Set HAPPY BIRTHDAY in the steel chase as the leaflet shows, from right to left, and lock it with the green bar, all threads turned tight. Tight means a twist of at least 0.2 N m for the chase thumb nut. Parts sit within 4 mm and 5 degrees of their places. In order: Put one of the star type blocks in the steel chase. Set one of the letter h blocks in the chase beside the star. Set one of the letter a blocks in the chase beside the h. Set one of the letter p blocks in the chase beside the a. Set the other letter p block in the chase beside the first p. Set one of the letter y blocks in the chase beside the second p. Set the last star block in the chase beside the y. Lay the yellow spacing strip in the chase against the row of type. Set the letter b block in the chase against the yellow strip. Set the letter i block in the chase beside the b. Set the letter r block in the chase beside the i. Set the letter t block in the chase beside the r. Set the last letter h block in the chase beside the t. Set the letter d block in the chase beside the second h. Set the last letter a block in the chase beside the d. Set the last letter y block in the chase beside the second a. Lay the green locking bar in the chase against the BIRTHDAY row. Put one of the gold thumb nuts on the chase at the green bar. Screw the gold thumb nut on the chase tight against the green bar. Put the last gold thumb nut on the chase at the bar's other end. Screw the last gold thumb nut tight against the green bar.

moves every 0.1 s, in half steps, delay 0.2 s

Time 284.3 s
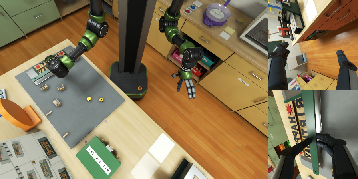C565 R382705380469588536563547438011t500487644i512515646m488515646e457650421 L593676329516562423489579561126t500575645i512426647m488426647e570650443

R500512500
R500508500
R502506502
R502506504
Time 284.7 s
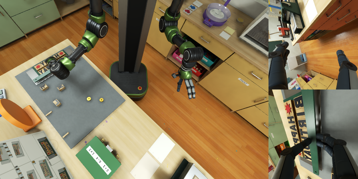C565 R382707380468587538563549440011t500487644i512515646m488515646e456650420 L593676329516562423489579561126t500575645i512426647m488426647e570650443

hold
R500502502
R498502500
hold
